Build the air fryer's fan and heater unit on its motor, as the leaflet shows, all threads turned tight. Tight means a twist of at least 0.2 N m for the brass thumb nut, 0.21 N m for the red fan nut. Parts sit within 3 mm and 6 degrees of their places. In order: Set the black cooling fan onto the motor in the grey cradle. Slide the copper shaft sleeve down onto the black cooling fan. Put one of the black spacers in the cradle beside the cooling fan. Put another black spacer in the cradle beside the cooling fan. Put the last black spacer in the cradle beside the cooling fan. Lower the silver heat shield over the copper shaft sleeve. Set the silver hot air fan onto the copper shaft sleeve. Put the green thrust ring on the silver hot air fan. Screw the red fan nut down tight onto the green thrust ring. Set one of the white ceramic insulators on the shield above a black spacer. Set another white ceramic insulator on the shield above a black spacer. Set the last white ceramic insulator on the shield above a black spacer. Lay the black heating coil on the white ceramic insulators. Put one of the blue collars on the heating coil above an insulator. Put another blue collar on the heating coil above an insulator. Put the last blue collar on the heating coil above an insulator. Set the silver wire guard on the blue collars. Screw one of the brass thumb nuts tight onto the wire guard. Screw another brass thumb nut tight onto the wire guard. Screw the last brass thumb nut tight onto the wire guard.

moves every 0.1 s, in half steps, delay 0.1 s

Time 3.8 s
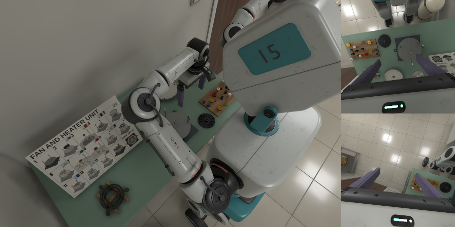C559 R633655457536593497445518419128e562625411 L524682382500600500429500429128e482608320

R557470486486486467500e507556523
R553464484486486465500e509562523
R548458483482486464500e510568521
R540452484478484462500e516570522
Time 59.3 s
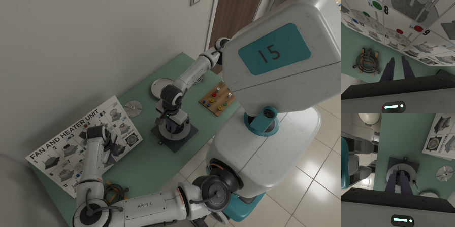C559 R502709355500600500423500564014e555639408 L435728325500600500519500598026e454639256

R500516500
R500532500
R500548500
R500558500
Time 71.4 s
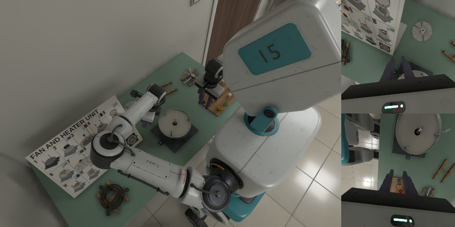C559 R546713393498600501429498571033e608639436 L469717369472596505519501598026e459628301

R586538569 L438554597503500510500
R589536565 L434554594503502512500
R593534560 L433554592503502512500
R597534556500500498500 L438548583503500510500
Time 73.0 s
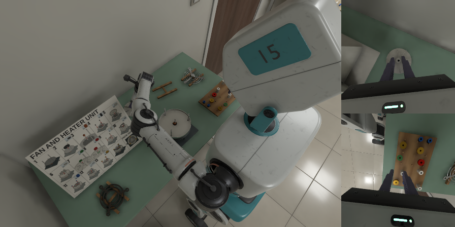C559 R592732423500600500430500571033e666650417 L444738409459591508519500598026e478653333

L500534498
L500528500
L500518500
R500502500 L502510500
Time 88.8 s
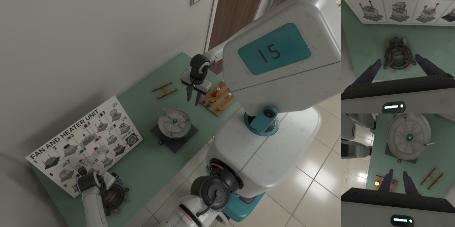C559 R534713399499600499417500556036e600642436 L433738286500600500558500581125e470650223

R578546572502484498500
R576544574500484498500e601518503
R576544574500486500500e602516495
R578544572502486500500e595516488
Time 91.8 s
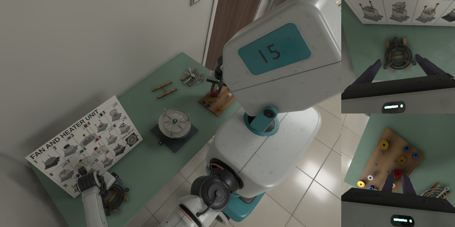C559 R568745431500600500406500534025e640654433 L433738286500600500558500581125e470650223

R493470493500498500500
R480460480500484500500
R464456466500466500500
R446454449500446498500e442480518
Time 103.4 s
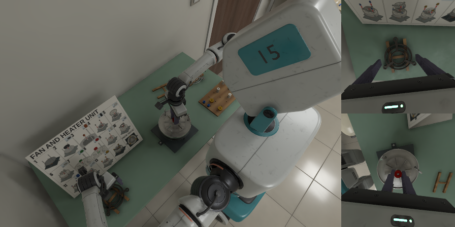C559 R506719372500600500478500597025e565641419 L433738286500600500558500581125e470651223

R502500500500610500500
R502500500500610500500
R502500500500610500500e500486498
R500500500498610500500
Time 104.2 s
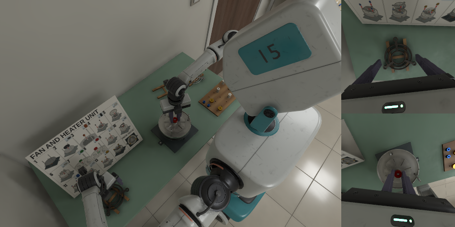C559 R507719372500600500598500521025e564637418 L433738286500600500558500581125e470650223

R500500500500610500500
R500500500500602500510e499480494
R500500500500562500500
R500500500500522500500
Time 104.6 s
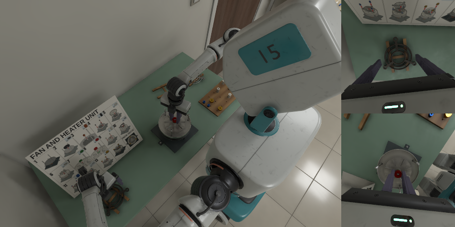C559 R507719372500600500583500445025e565634417 L433738286500600500558500581125e470651223

hold
hold
hold
R500500500500490500500
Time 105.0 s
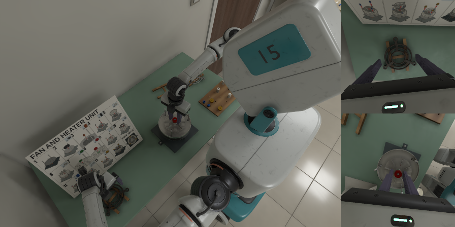C559 R507719372500600500582500443035e564634417 L433738286500600500558500581125e470651223

R500500500500452500500
R500500500500410500500
R500500500500392500500
R500500500500390500500
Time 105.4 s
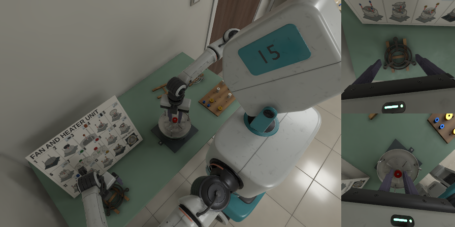C559 R507719372500600500600500497035e564636418 L433738286500600500558500581125e470651223

R500500500500390500500
R500500500500388500500
R500500500500388500500
R500500500500390500500
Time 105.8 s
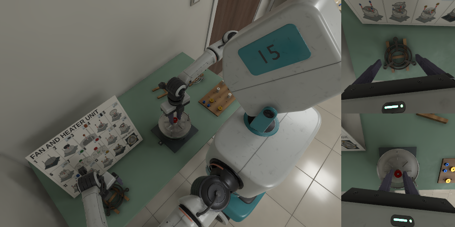C559 R507719372501600500567500574035e564639418 L433738286500600500558500581125e470651223

R498500500500390500500
R500500500500388500500
R500500500500388500500
R500500500498390500500
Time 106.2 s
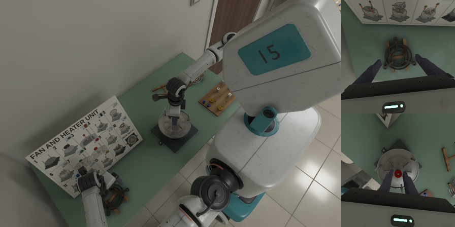C559 R507719372500600501499500600035e564640418 L433738286500600500558500581125e470651223

R500500500498390500500
R500500500500388500500e502498502
R500500500500388500500
R500500500500388500500
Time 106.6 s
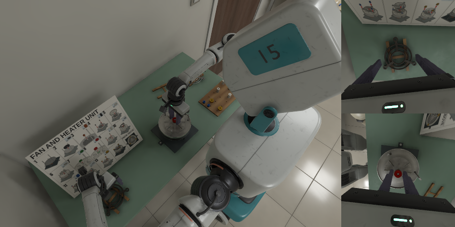C559 R507719372500600500417500556035e565642419 L433738286500600500558500581125e470650223

R500500500500390500500
R500500500500390500500
R500500500500388500500
R500500500500388500500
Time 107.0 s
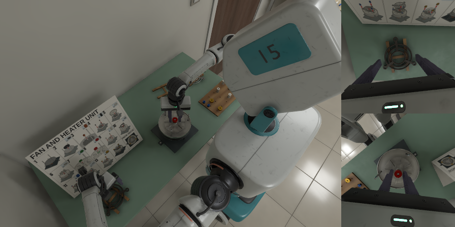C559 R507719372500600500401500485035e565643419 L433738286500600500558500581125e470650223

R500500500500388500500
R500500500500396500465
R500500500500438500500
R500500500500480500500
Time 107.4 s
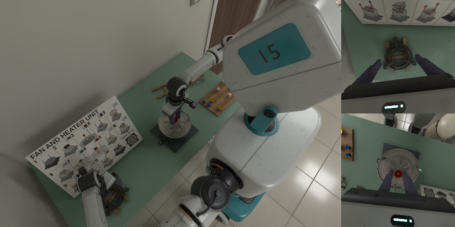C559 R507719372500600500441500420035e565644419 L433738286500600500558500581125e470650223

hold
hold
hold
R500500500500548500500
R500500500500594500500
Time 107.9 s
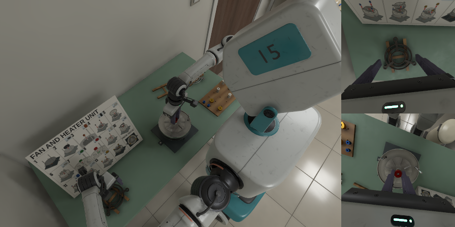C559 R507719372500600500432500427025e565645419 L433738286500600500558500581125e470650223

R500500500500610500500e500486498
R500500500500612500500
R500500500500610500500
R500500500500610500500
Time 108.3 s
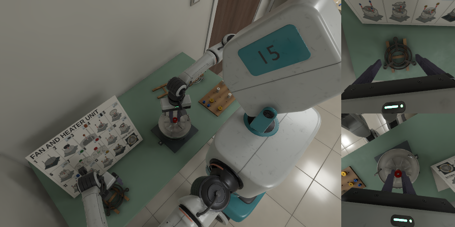C559 R507719372500600500400500503025e565642419 L433738286500600500558500581125e470651223

R500500500500612500500
R500500500500612500500
R500500500500612500500
R500500500500612500500
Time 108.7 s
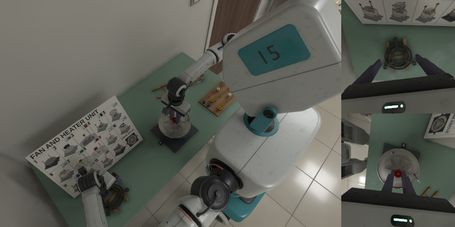C559 R507719372500600500429500570025e565642419 L433738286500600500558500581125e470651223

R500500500500610500500
R500500500500610500500
R500500500500612500500
R500500500500612500500
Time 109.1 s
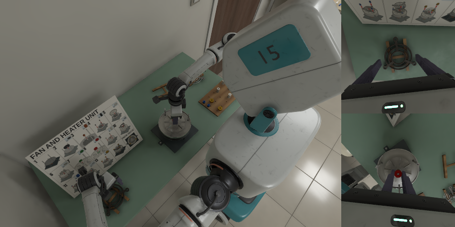C559 R507719372500600500506500600025e565641419 L433738286500600500558500581125e470651223

R500500500500612500500e500486498
R500500500500612500500
R500500500500610500500
R500500500500610500500
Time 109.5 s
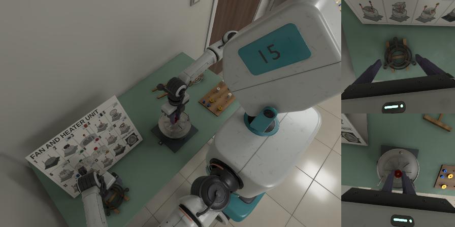C559 R507719372500600500586500552025e564638418 L433738286500600500558500581125e470650223

R500500500500612500500
R500500500500612500500
R500500500500612500500
R500500500500604500510
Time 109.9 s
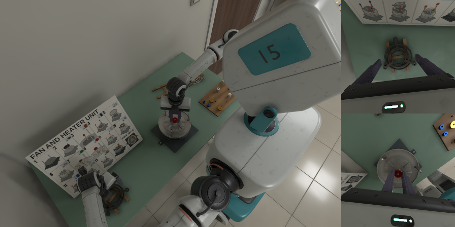C559 R507719372500600500598500479025e564637418 L433738286500600500558500581125e470650223

R500500500500564500500
hold
hold
R500500500500500500500
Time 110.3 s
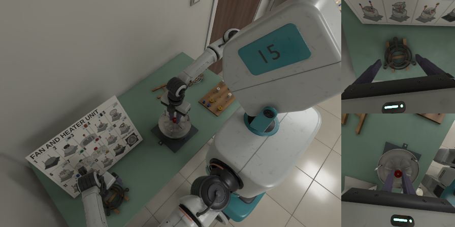C559 R507719372500600500583500444035e564635417 L433738286500600500558500581125e470650223

hold
R500500500500492500500
R500500500500452500500
R500500502500410500500
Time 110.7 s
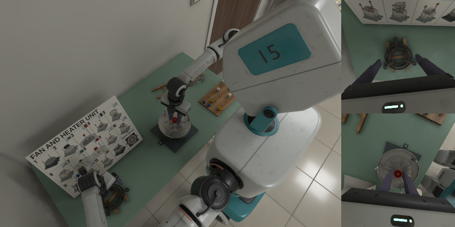C559 R507719372500600500587500450035e564635417 L433738286500600500558500581125e470650223

R500500502500392500500e500506502
R500500500500390500500
R500500498500390500500
R500500500500388500500
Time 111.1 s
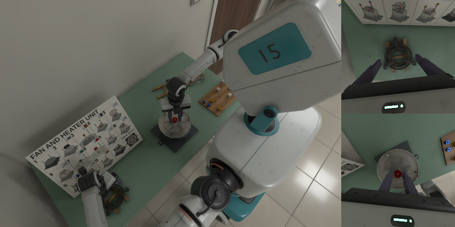C559 R507719372500600500596500529035e564637418 L433738286500600500558500581125e470650223

R500500502500388500500
R500500500500388500500
R500500500500390500500
R500500500500390500500
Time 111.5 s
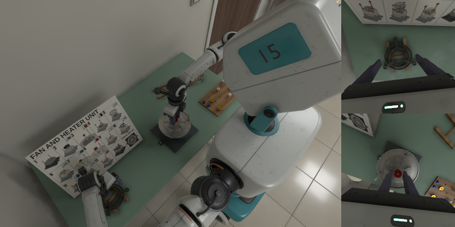C559 R507719372500600500541500591035e564640418 L433738286500600500558500581125e470650223

R500502500500388500500
R500500500500388500500
R500500500500390500500
R500500500498390500500
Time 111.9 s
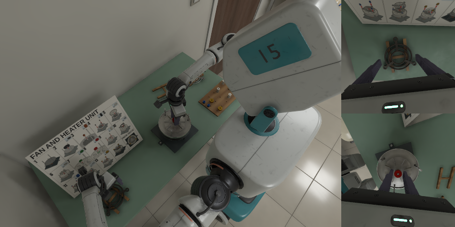C559 R507719372500600501458500591035e564642419 L433738286500600500558500581125e470650223

R500500500500388500500e500502500
R500500500500388500500
R500500498500388500500
R500500500500390500500
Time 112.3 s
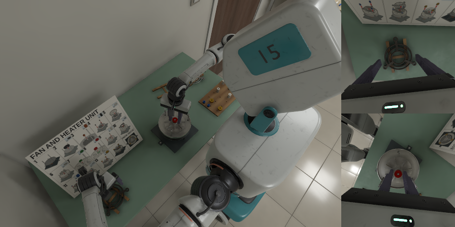C559 R507719372500600500404500527035e565643419 L433738286500600500558500581125e470650223

R500500500500390500500
R500500500500388500500
R500500500500388500500
R500500500500396500465
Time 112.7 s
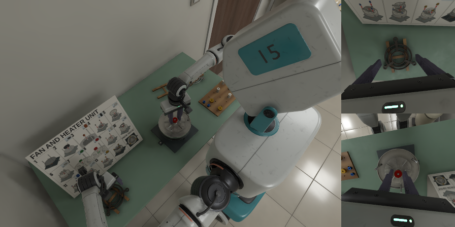C559 R507719372500600500416500445035e565644419 L433738286500600500558500581125e470650223

R500500500500436500500
hold
hold
hold
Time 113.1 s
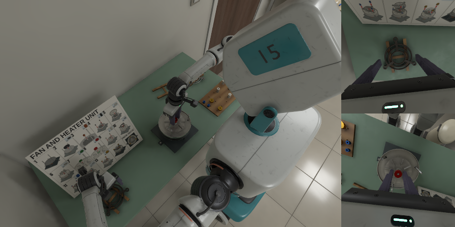C559 R507719372500600500444499417029e565645419 L433738286500600500558500581125e470650223

hold
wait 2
R500500500500548500500e500488498
R500500500500594500500
R500500500500610500500
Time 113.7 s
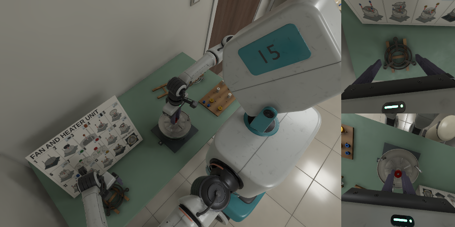C559 R507719372500600500432500427025e565644419 L433738286500600500558500581125e470651223

R500500500500612500500
R500500500500612500500
R500500500500610500500
R500500500500610500500
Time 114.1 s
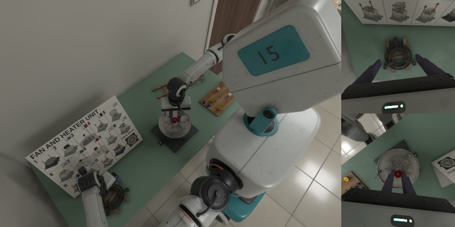C559 R507719372500600500401500514025e565642419 L433738286500600500558500581125e470651223

R500500500500612500500
R500500500500612500500
R500500500500612500500
R500500500500612500500
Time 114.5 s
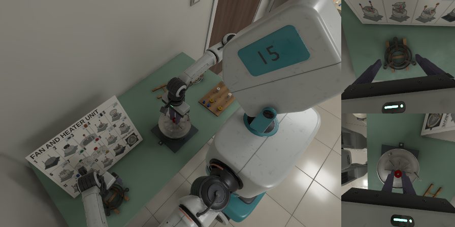C559 R507719372500600500437500578025e565642419 L433738286500600500558500581125e470651223

R500500500500608500500
R500500500500588500500
R500500500500566500500
R500500500500556500500
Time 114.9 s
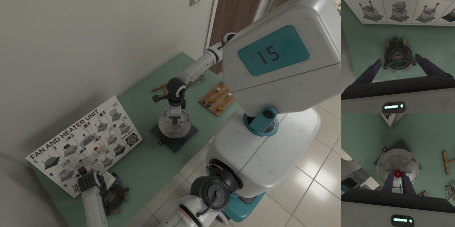C559 R507719372500600500510500600025e565641418 L433738286500600500558500581125e470651223

R500500500500554500500
R500500500500554500500
R500500500500556500500e500492500
R500500500500556500500
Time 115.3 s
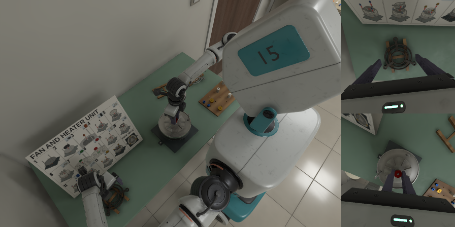C559 R507719372500600500549500587025e564640418 L433738286500600500558500581125e470651223

R500500500500498500500 L500500500
hold
hold
hold
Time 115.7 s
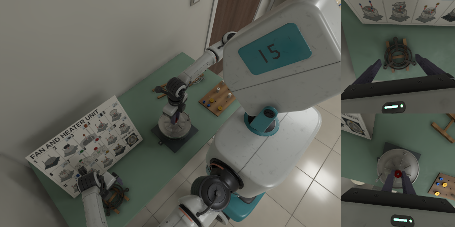C559 R507719372500600500558500581025e564640418 L433738286500600500558500581125e470650223

hold
R500500500500510500500
R500500500500522500500
R500500500500518500500
R500500500500510500500
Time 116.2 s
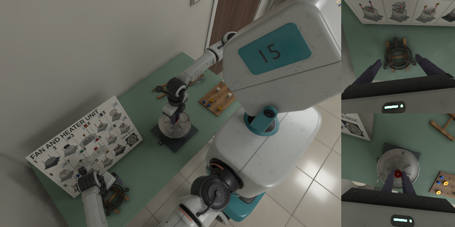C559 R507719372500600500563500578025e564639418 L433738286500600500558500581125e470650223

hold
hold
R500500500500504500510
R500500500500504500508
hold
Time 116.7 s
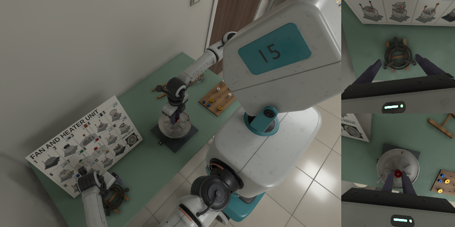C559 R507719372500600500565500576025e564639418 L433738286500600500558500581125e470650223

hold
R500492500
R500478500
R513464509500500500494
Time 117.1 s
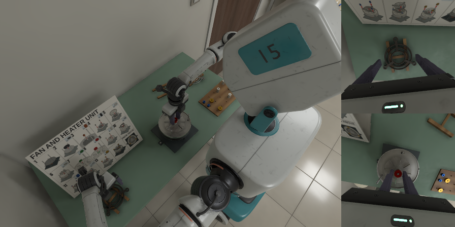C559 R507718372500600500566500575033e565638418 L433738286500600500558500581125e470650223

R537454524
R565454543
R587460559
R599480564500498500500
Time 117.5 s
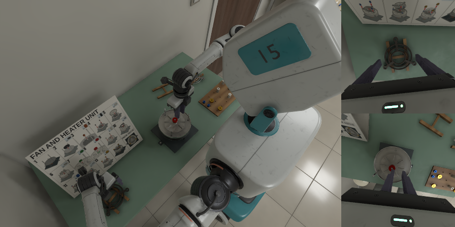C559 R515709378500600500566500575027e573634424 L433738286500600500558500581125e470650223

R602506566
R602528568
R602540568500498498500
R602544566
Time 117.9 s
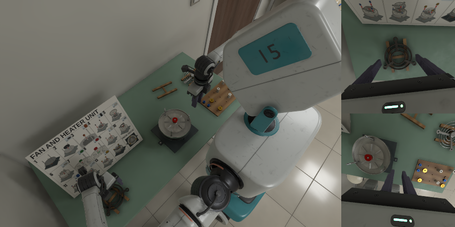C559 R539710394499600500565501576027e606637436 L433738286500600500558500581125e470650223

R600544566e623526501
R600544566500498498500e627524488
R599542564
R599542564
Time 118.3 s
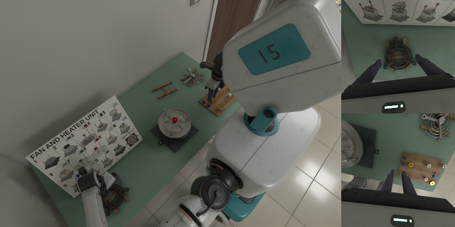C559 R559719407499600500564501577027e629642435 L433738286500600500558500581125e470651223

R600542566502498498500
R593542562
R582538556
R565532541
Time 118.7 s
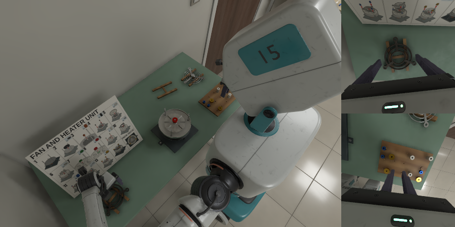C559 R583730423499600500563501577027e659650423 L433738286500600500558500581125e470651223

R539524526
R520516514
R507510505
R502504502
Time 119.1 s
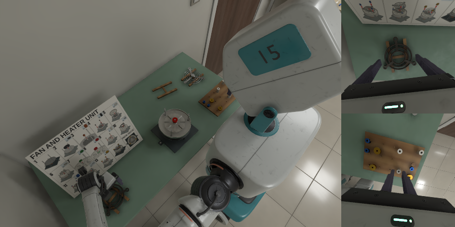C559 R591734428500600500563500577027e664651419 L433738286500600500558500581125e470651223

hold
hold
hold
R498516500
R500530500
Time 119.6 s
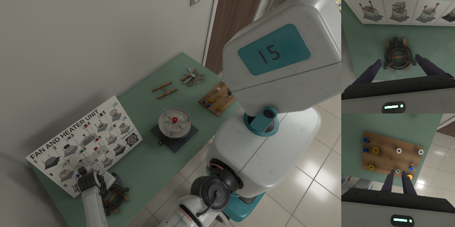C559 R591735428500600500563500577027e664651419 L433738286500600500558500581125e470651223

R500532500
R500528500
R500518500
R500510500
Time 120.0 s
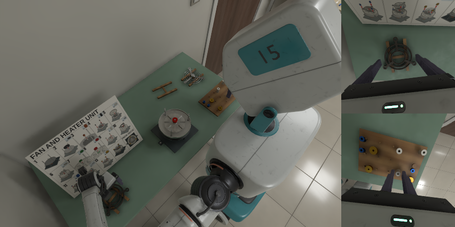C559 R591742428500600500563500577027e662651421 L433738286500600500558500581125e470651223

hold
R500500500
R500498500500500500473
hold
R500500500
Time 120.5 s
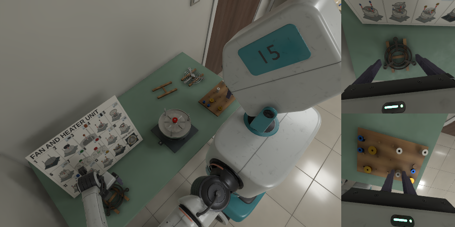C559 R591742428500600500563500577027e662651421 L433738286500600500558500581125e470651223

hold
hold
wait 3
R498488498
R491472495
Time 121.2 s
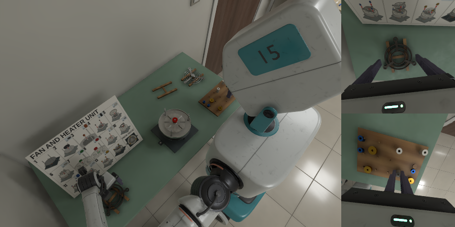C559 R591742428500600500563500577016e662651421 L433738286500600500558500581125e470651223

R464462486
R435458471
R414458463e417480551 Le502500500
R401460456
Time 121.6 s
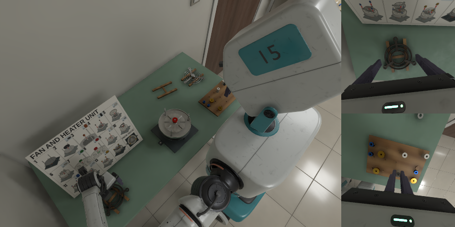C559 R583735425500600500563500577016e656650425 L433738286500600500558500581125e470651223

R397460455
R396462453
R394462453e382472525
R395462455
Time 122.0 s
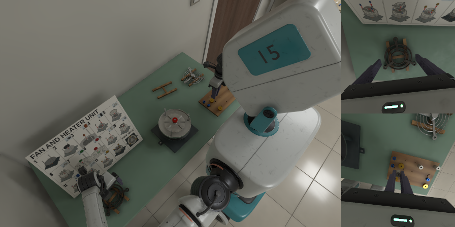C559 R557725413501600500563499577016e624643436 L433738286500600500558500581125e470651223

R395460455
R396462453
R396462453
R397462455
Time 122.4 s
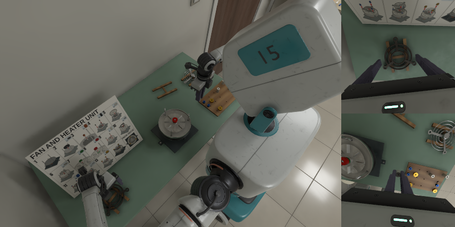C559 R537717404501600500563499577016e604640436 L433738286500600500558500581125e470651223

R395460455
R397460455
R399462455e408476449
R403466458
